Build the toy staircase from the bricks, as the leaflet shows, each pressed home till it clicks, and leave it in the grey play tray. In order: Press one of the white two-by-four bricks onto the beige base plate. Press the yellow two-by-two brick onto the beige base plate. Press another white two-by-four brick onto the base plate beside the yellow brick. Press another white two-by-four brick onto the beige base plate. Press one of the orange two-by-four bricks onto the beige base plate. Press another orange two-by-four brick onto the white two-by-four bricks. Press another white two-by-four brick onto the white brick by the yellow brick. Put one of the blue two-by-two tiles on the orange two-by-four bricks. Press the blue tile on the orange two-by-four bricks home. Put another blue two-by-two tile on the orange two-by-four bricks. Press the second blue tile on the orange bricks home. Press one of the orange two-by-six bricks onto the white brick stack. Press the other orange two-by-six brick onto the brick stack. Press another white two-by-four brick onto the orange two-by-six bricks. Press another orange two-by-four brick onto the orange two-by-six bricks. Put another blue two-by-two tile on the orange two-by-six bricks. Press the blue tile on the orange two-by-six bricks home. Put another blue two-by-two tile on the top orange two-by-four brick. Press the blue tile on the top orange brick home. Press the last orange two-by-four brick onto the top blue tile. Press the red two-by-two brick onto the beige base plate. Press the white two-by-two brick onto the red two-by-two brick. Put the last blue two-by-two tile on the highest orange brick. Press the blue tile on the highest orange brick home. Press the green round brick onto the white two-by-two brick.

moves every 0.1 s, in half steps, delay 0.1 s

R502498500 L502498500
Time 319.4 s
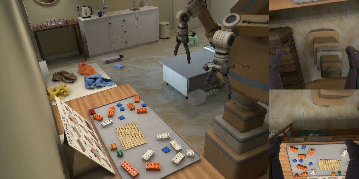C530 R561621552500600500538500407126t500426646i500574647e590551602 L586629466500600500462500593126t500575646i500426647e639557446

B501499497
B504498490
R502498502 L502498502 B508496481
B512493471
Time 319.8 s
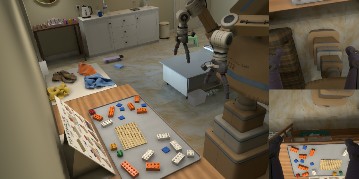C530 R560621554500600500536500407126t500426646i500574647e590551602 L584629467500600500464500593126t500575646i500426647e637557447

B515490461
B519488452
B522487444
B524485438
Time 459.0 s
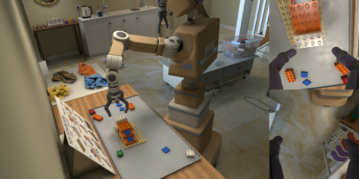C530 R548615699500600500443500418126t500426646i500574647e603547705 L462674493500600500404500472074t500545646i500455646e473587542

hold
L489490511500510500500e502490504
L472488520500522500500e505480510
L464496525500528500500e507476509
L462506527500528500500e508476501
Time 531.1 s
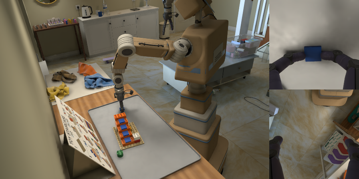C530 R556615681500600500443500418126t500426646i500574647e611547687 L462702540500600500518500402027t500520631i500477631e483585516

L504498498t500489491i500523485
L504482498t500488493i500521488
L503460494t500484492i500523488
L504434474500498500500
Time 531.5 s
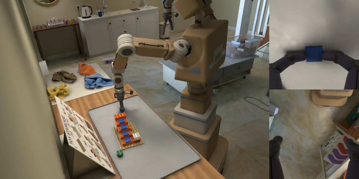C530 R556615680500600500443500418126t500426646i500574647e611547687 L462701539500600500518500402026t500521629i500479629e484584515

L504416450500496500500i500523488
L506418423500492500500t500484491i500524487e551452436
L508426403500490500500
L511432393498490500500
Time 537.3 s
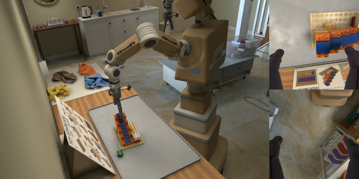C530 R556615681500600500443500418126t500426646i500574647e611547687 L463669494500600500532500405125t500571647i500430647e510566488

L507486437500496500500t500491499i500510499
L509492409500494500500t500494499i500510499
L509498389500494500500t500495500i500511500
L510504381498494500500t500494500i500512500
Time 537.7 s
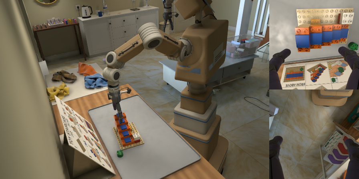C530 R556615680500600500443500418126t500426646i500574647e611547687 L464667475500600501536501407095t500558646i500446646e513568484

L509524389498494500500t500493500i500512500
L509544395498494502500t500493500i500512500
L508560407498494502500t500492500i500505500
L507568419t500492500i500505500
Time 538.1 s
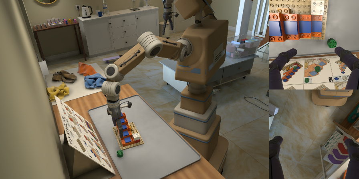C530 R556615680500600500443500418126t500426646i500574647e611547687 L465674455500600501539501408076t500550646i500458647e512575480

L507566433498496500500t500492500
L506554451t500503500i500502500
L506536471t500496500i500514499
L505524486t500496500i500501500
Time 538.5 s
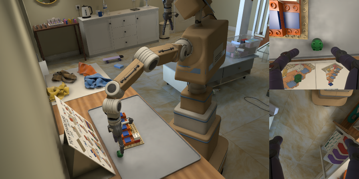C530 R556615680500600500443500418126t500426646i500574647e611548687 L466688441501600501541501409066t500545646i500463646e507592477

L501510494t500491499i500509499
L502502498t500498500i500494500
hold
hold
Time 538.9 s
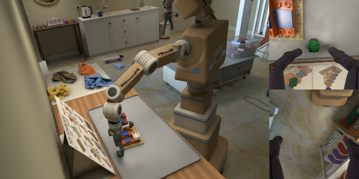C530 R556615681500600500443500418126t500426646i500574647e611547687 L466690440500600500541500409059t500539646i500464646e507594477

hold
L504496502
L504498502t500494500i500506500
L504512502t500488500i500512500
L506524501t500488500i500512500
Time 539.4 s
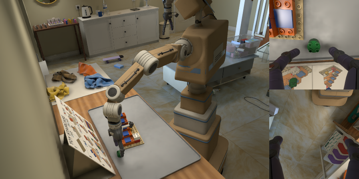C530 R556615680500600500443500418126t500426646i500574647e611547687 L466691440500600500541500409057t500537646i500464646e507594477

L506524501t500488500i500512500
L504516502t500487500i500512500
Lt500489500i500511500
Lt500493498i500509498
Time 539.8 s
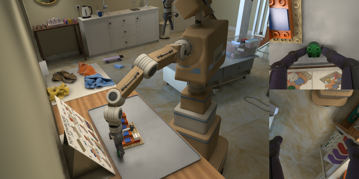C530 R556615680500600500443500418126t500426646i500574647e611547687 L466696440500600500541500409028t500522647i500477647e506598477

Lt500485493i500524490
Lt500475487i500537480
Lt500474487i500537480
L506494501t500472487i500539479
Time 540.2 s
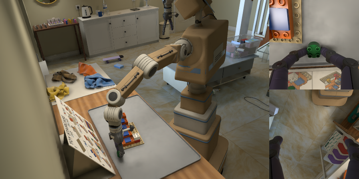C530 R556615680500600500443500418126t500426646i500574647e611547687 L466696440500600500541500409025t500520646i500479646e506599477

L506478501t500473487
L509458507
L524440528498502500500
L548430550500506500500e544396500
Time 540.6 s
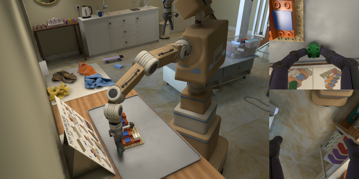C530 R556615680500600500443500418126t500426646i500574647e611547687 L467690441500600500541500409025t500520645i500479646e507595476

L570440568502508500500e555396506
L577458580502510500500e557414507
L568482575502510500500
L557498559502508498500
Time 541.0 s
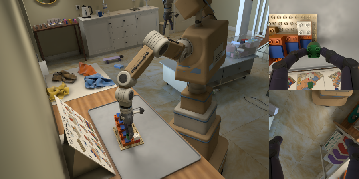C530 R556615681500600500443500418126t500426646i500574647e611548687 L481680456499600499535500406025t500520645i500479646e519573477

L535510537
L518514519
L507510507
L504502502500502500500
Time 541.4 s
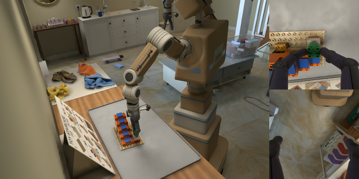C530 R556615680500600500443500418126t500426646i500574647e611547687 L487683463500600500533500406025t500520645i500479646e523569477

hold
hold
hold
hold
L500498500
